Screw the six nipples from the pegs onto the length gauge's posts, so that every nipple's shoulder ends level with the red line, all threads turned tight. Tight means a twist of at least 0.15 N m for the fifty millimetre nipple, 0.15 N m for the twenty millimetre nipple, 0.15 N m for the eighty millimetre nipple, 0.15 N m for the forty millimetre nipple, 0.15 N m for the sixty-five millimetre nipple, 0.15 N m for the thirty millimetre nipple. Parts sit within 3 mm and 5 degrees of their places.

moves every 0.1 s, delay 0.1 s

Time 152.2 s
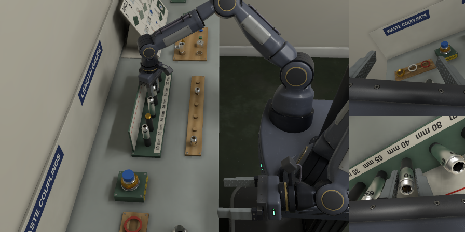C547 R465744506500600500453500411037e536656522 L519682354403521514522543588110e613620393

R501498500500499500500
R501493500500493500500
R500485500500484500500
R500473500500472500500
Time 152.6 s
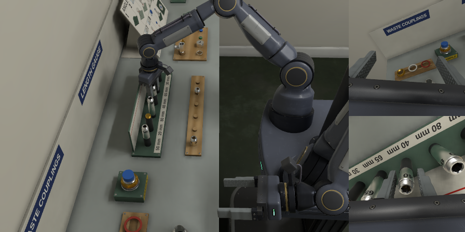C547 R465743506500600500459500409037e537655523 L519682354403521514522543588110e613620393

R502464499500461500500e508494506
R506463494500453500500
R511469487500449500500
R520481474500447500500
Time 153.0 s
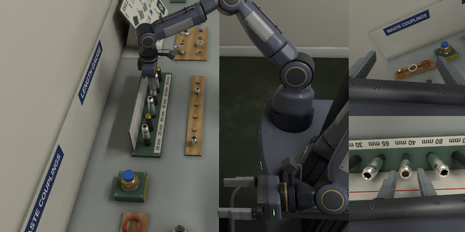C547 R467729504500600500516500401037e541652524 L519682354403521514522543588110e613620393

R528494464500449500500
R533502458500449500500e508494503
R533505457500450500500e504498503
R533509458500451500500
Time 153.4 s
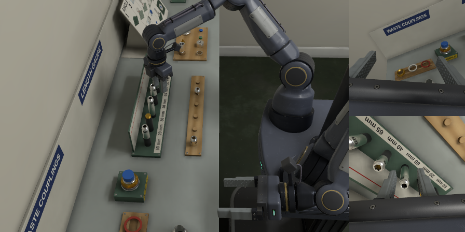C547 R477727489500600500578500438037e544649525 L519682354403521514522543588110e613620393

R533512458500452500500
R532517459500454500500
R531520460500456500500
R531522460500456499500e485512494
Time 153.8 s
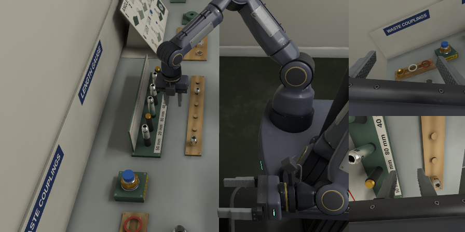C547 R490733472500600500600500502037e542649523 L519682354403521514522543588110e613620393

R530521461500458499500e482515493
R527520466500462500500
R523517471499468500500
R517512479499476500500
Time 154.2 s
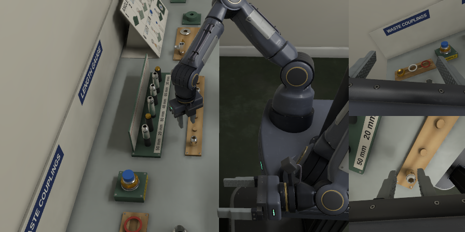C547 R501742457500600501583500556037e535655520 L519682354403521514522543588110e613620393

R512507486500485500500
R507503493500493500500
R502500498500498500500
hold
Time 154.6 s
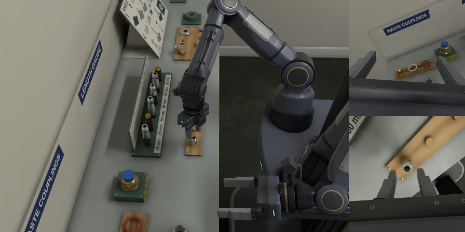C547 R505745451500600500570500571037e533656518 L519683354403521514522543588110e613620393

hold
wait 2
R501500501
hold
hold
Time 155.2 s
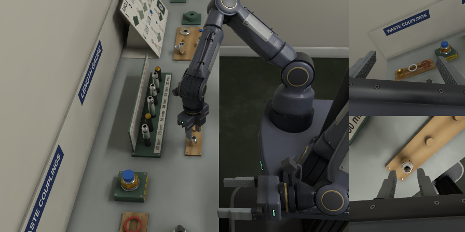C547 R505745452500600500570500571037e533656518 L519682354403521514522543588110e613620393

hold
R501506500
R502514500
R502524500
R501528500
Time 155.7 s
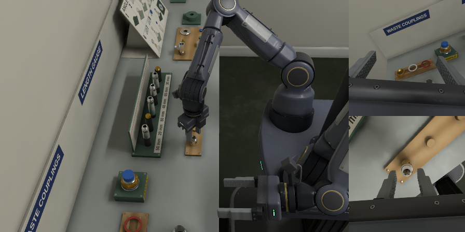C547 R505750452500600500570500571037e531659517 L519682354403521514522543588110e613620393

R501525500e490516499
R501518501
R501509500
R501502500
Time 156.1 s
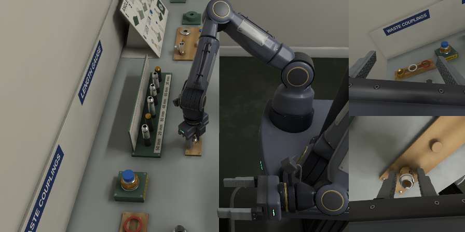C547 R505759452500600500570500571037e528664517 L519682354403521514522543588110e613620393

hold
R501499501500500500476
hold
R501500500
hold
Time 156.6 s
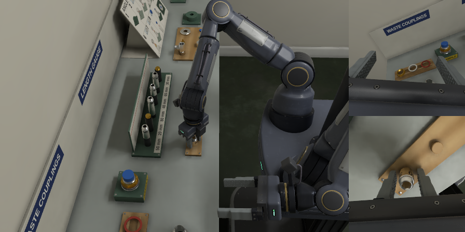C547 R505759452500600500570500571025e528664517 L519682354403521514522543588110e613620393

hold
hold
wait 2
R501492500
R501483500500499500500
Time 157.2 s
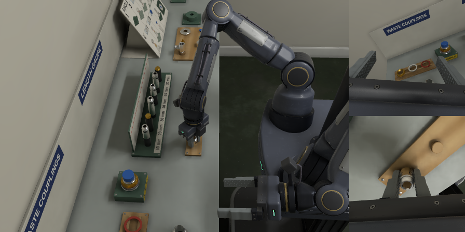C547 R505758452500600500570500571024e528663517 L519683354403521514522543588110e613620393

R500469501
R499459502500498500500
R497450508500497500500
R495449516500496500500e523480515
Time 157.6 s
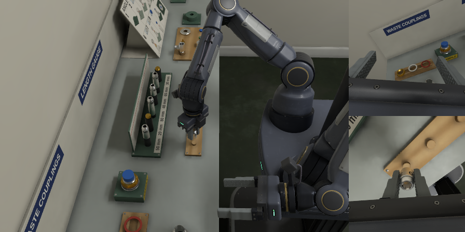C547 R504742453500600500568500573024e535655519 L519682354403521514522543588110e613620393

R489456528500495500500e524486521
R484465539500494500500e524491524
R481478546500494500500e521497524
R479488551500493500500
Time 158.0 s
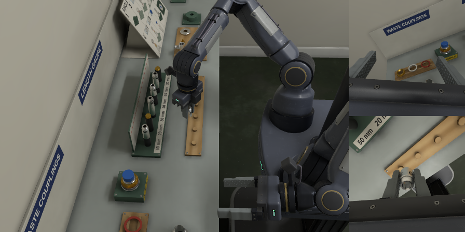C547 R498727470500600500561500579024e545651528 L519682354403521514522543588110e613620393

R478496553500493500500
R478499553500493500500
R478500551501494501500
R478500552501494501500e507511517
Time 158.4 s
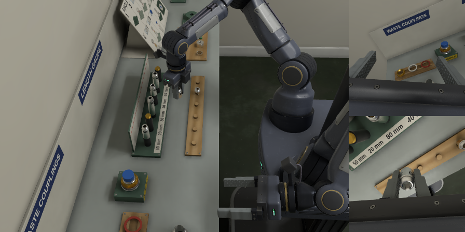C547 R490727490500600500554500584024e550653536 L519682354403521514522543588110e613620393

R478500553501493500500
R478501552500493500500
R479500551500493500500
R478500553500494501500
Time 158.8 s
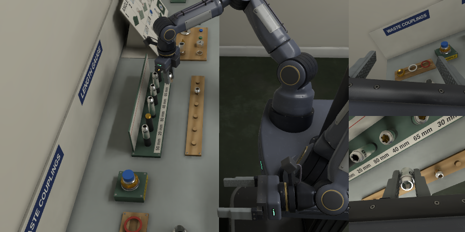C547 R480727514501600499545500589024e552658542 L519682354403521514522543588110e613620393

R478500553501494501500
R479500551501494500500e492519506
R481499547501494500500
R483500540500494500500
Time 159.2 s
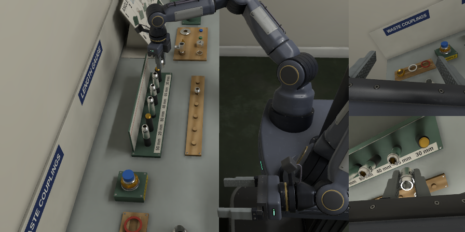C547 R472727533501600500538500592024e549665545 L519682354403521514522543588110e613620393

R488499529
R492499518500497501500
R497498508
hold
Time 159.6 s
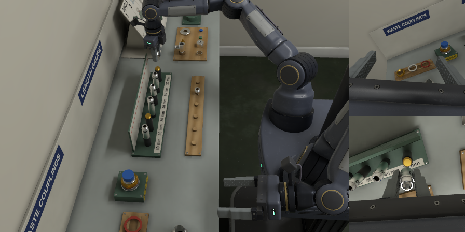C547 R468728542500600499534501594024e547669544 L519682354403521514522543588110e613620393

hold
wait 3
R500499497
hold
R501499498
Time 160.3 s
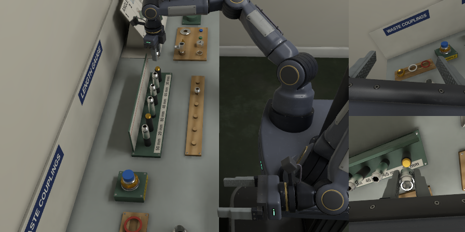C547 R468728542500600500534500594024e547668544 L519682354403521514522543588110e613620393

hold
hold
R501504499
R501511500
R501520500
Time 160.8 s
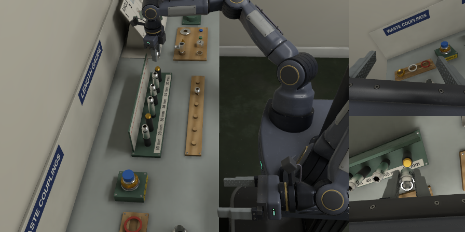C547 R468729542500600500534500594024e547669545 L519682354403521514522543588110e613620393

R501524500
R501522499
R501515500
R501509499
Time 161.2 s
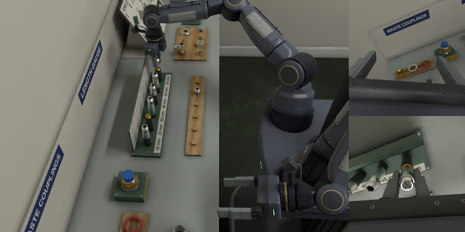C547 R468738542500600500534500594024e546672546 L519682354403521514522543588110e613620393

R501506499
hold
hold
R501499499
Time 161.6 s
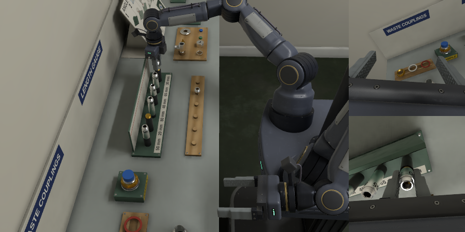C547 R468740542500600500534500594024e546673546 L519682354403521514522543588110e613620393

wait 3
R501500499500523500500
R501500499500547500500
R501500499500558500500
R501500499500557500500e499496497
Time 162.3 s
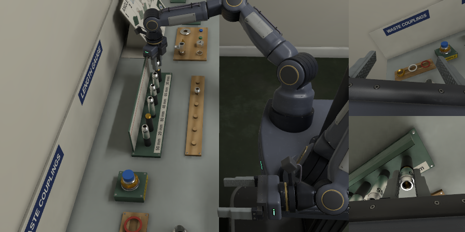C547 R468740542500600500577500564024e546671545 L519682354403521514522543588110e613620393

R501500499500558500500
R501500499500558500500
R501500499500559500500
R501500499500558500500e498495496
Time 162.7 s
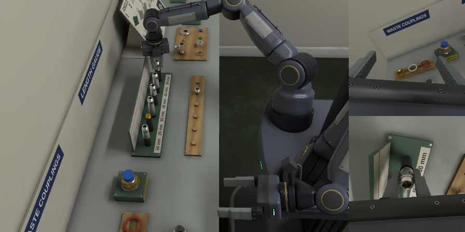C547 R468740542500600500600500497024e546668543 L519682354403521514522543588110e613620393

R501500499500559500500
R501500499500559500500
R501500499500558500500
R501500499500559500500e498495495
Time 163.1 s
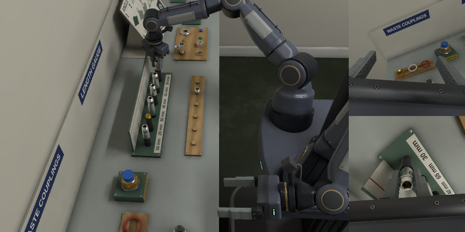C547 R468740542500600500566500424024e545665541 L519682354403521514522543588110e613620393

R501500499500560500500
R501500499500559500500
R501500499500558500500
R501500499500559500500
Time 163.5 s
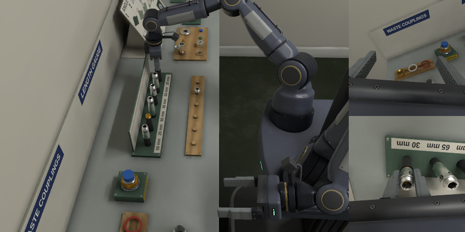C547 R468740542500600500487500401024e544662538 L519682354403521514522543588110e613620393

R501500499500558500500e498496495
R501500499500559500500
R501500499500559500500
R501500499500559500500
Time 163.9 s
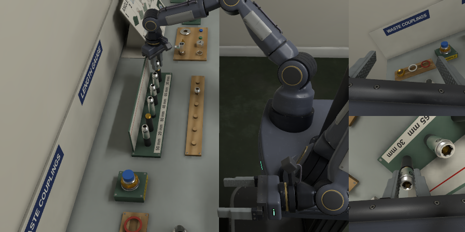C547 R468740542500600500418500442024e543660535 L519682354403521514522543588110e613620393

R501500499500559500500
R501500499500559500500e498495493
R501500499500558500500
R501500499500559500500
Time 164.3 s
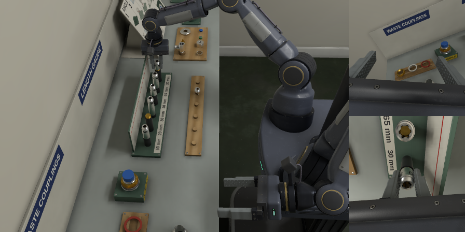C547 R468740542500600500403500523024e542657532 L519682354403521514522543588110e612620393

R501500499500559500500
R501501499500556500513e498496492
R501501499500537500500
R501500499500513500500
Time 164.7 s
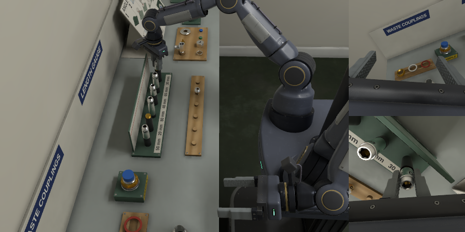C547 R468740542500600500448500586024e541655528 L519682354403521514522543588110e613620393

R501500499500481500500
R501499500500456500500
R501499501500444500500e504507511
R501499500500441501500
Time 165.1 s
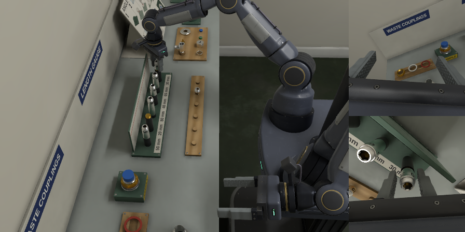C547 R468741542500600500423501564037e541657531 L519682354403521514522543588110e613620393

R501499500500441501500
R501498499500441500500
R501499499500440500500
R501499500500441500500e502508510
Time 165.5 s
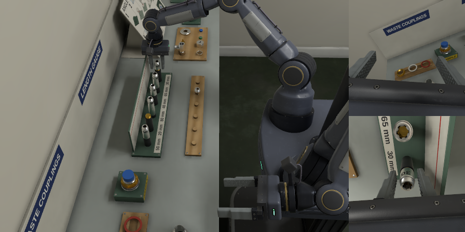C547 R468741542500600500401500485037e543659534 L519682354403521514522543588110e613620393

R501499500500441500500
R501499500500444500500
R500499499500457500500
R501499499500471500500
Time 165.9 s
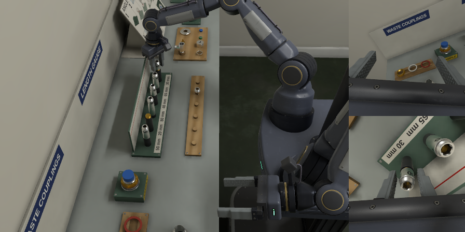C547 R468741542500600500443500418037e544661537 L519682354403521514522543588110e612620393

R501499500500479500500
R501499500500481500500
R501499499500481501500
R501499499500479501500e502504505
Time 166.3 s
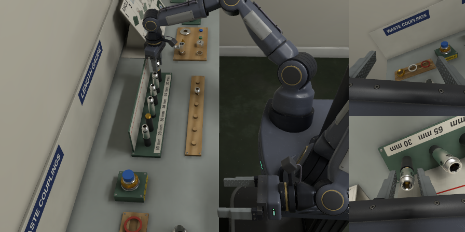C547 R468741542500600499471500404037e544662538 L519682354403521514522543588110e612620393

R501499500500466500500
R501499500500451500500
R501499499500443500500
R501499499501441500500e501508506
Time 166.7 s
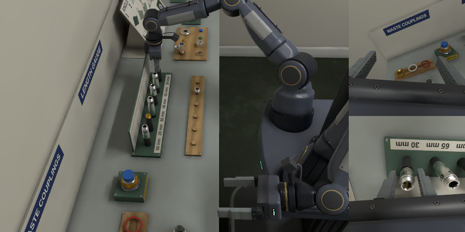C547 R468741542500600499525499403037e545664540 L519682354403521514522543588110e613620393

R501499499501442500500
R501499500500441500500
R501499499500442500500
R501499500500442500500e501509506
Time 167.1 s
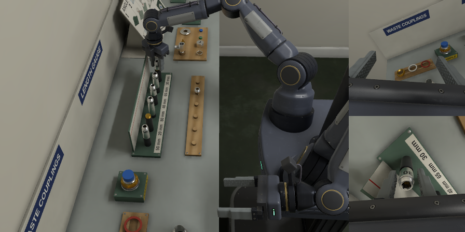C547 R468741542500600500593500463037e545667542 L519682354403521514522543588110e613620393

R501499499500441500500
R501499500500442500500
R501499499500441500500
R501499499500442500500e501508505
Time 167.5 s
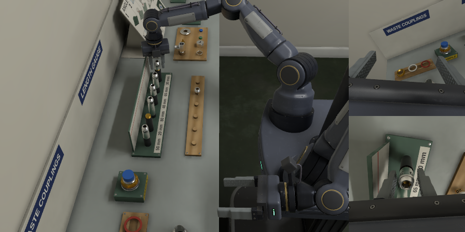C547 R469740542501600500593499536037e546670544 L519682354403521514522543588110e613620393

R500499500500443500500
R500499500500445500480
R501499499500462500500
R501499499500482500500
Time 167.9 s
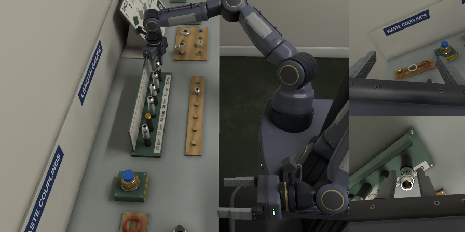C547 R468740542500600500541499591037e546672546 L519682354403521514522543588110e613620393

hold
hold
hold
hold
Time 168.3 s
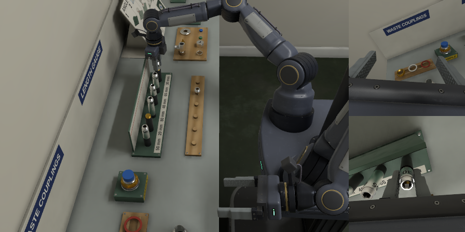C547 R468740542500600500534499594024e546673546 L519682354403521514522543588110e613620393

hold
R501499499500523501500e501500501
R501499499500547501500
R501499499500558500500
R501499499500559500500
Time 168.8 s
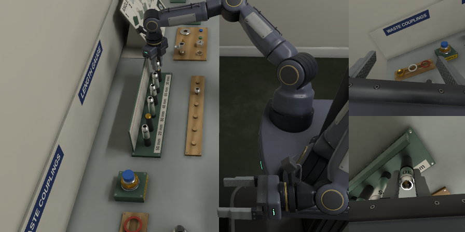C547 R468740542500600500576500565024e546671545 L519682354403521514522543588110e613620393

R501499499500558500500e500495497
R501499500500559500500
R501499500500559500500
R501499500500558500500
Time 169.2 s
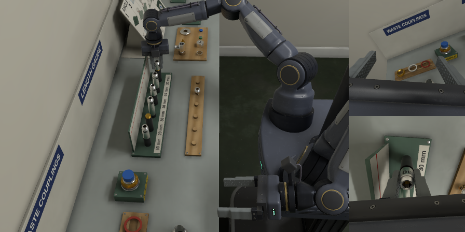C547 R468741542500600500599500487024e545668543 L519682354403521514522543588110e613620393

R501499500500558500500e500494496
R502499499500559500500
R502499499500559500500
R502499499500558500500
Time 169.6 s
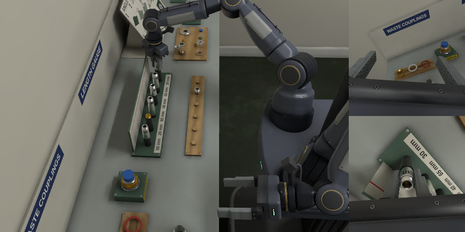C547 R468741542500600500548500412024e545665541 L519682354403521514522543588110e612620393

R502499499500559500500e499495495
R502499499500558500500
R502499499500558500500
R502499499500559500500
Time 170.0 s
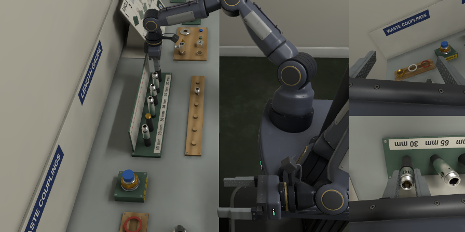C547 R468741542500600500477499403024e544663538 L519682354403521514522543588110e613620393

R502499499500559500500e497494494
R502499499500559500500
R502499499500558500500
R502499499500558499500
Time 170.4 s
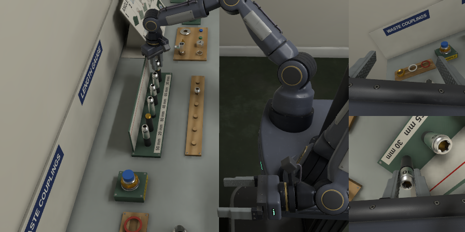C547 R468741542499600500412499452024e543660535 L519682354403521514522543588110e613620393

R502499499500558499500e497496493
R502499499500558500500
R502499499500559500500
R502499499500559500500
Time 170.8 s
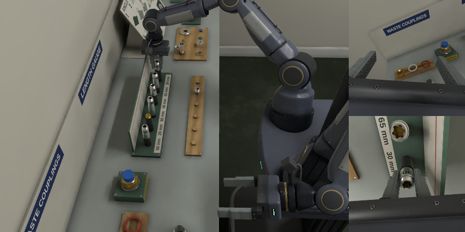C547 R468741542500600500405500532024e542657532 L519682354403521514522543588110e613620393

R501499499500559500500
R501499499500555500513e496498493
R501499499500537500500
R501499499500514500500
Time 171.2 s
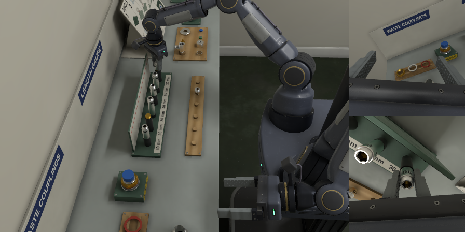C547 R468741542500600500453500588031e541656529 L519682354403521514522543588110e613620393

R501499499500481500500
R501499499500456500500
R501500500500443500500
R501500500500442500500
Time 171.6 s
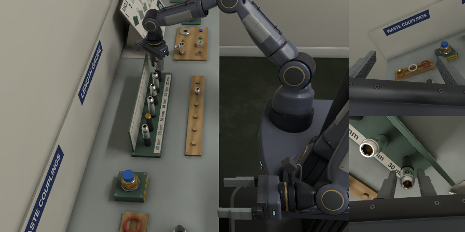C547 R468741542500600500416500554037e542657531 L519682354403521514522543588110e613620393

R501499500500442500500e503507511
R501499499500441500500
R501499500500441500500
R501499499500442500500
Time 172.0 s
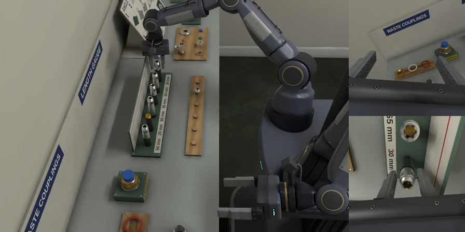C547 R468741542500600500403500475037e543659535 L519682354403521514522543588110e612620393

R501499499500441500500
R501499499500441500500e502509509
R501499500500442500500
R501499500500443500500
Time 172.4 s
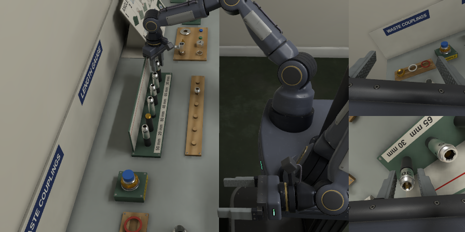C547 R468741542500600500464500407037e544662538 L519682354403521514522543588110e613620393

R501499500500442500500
R501499499500442500500e501509507
R501499500500440500500
R501499499500440500500
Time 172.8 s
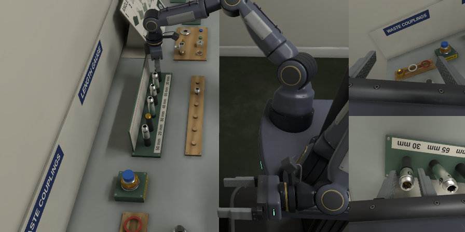C547 R469741542500600499535499406037e545665541 L519682354403521514522543588110e613620393

R500499500500441501500
R500499499500442501500e501508507
R501500499501442500500
R501500499501441500500
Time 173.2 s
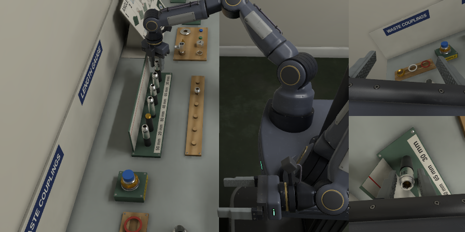C547 R468741542500600500596500473037e545668543 L519682354403521514522543588110e612620393

R501499500500442500500
R501498500500442500500e501509505
R501499500500442500500
R501500499500442500500
